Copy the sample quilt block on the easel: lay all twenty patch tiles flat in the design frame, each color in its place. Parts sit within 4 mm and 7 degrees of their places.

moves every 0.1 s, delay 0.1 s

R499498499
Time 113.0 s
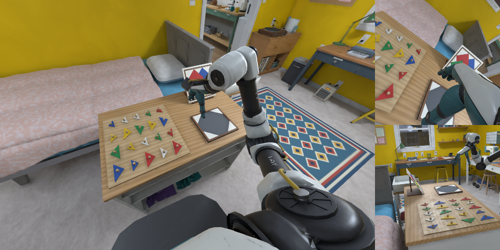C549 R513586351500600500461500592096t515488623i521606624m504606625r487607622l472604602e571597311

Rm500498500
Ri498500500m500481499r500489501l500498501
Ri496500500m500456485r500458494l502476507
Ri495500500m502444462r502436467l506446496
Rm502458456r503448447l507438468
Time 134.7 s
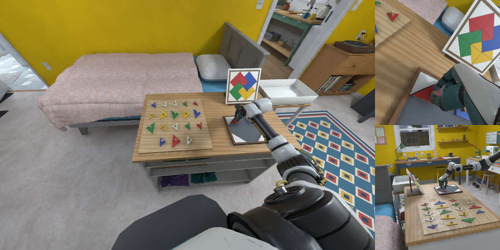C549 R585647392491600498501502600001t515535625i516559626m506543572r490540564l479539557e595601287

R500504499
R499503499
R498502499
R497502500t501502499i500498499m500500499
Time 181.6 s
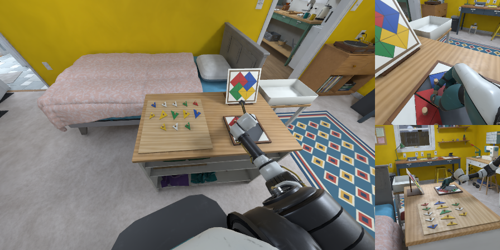C549 R595649392487582556596497527001t515536625i516559626m506543572r490540563l478540558e587614277

R498500500500497500500t500501500i500499500
Rt500499500i500501500
Rt500496500i500503500
Rt500495500i499504500
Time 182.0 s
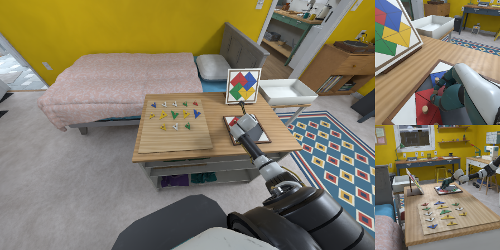C549 R595650392485582556595497530002t515535625i515560626m506543572r490540563l478540558e587614277

hold
Ri500502500m500500501r500500501l500500501
Rm500500502r500500502
R500496499
R500489500l501500501
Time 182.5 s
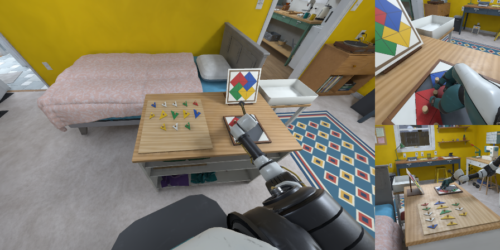C549 R595650392485582556595497530008t515531625i515563626m506543572r490540564l478540558e587614277

R498480500t500497500i499502500m500500501
R492475500500498500500r500500501
R484476501500496500500l500499501
R471484504499492499500
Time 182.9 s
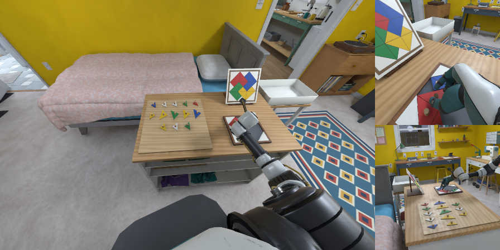C549 R594645392484582556595497531011t515529625i515565626m506543574r490540566l479540559e589612277

R457491506498488499500
R443497508497484499500
R435497510497483499500
R430498511497481499500
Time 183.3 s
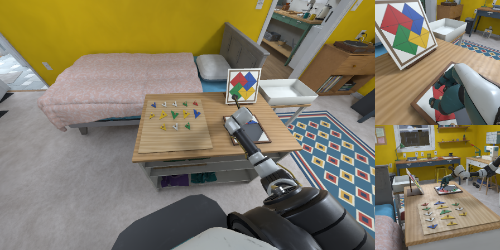C549 R578641395477583551589497545012t515528625i515565626m506543574r490540566l479539560e582616280

R428498511496481498500
R429498510497481498500
R429497510497481498500
R430498510497481498500
